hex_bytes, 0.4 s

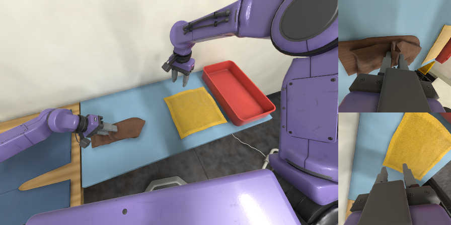R 50 458 458, 0 100 0, 85 0 -53, 44. L -259 567 258, 54 82 20, 77 -57 28, 22. Base. Head -10 58. Camera 1380, 0 85 53, 100 0 0

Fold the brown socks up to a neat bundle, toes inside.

8008008008008008008718007586837F87F9801C39800800800800800
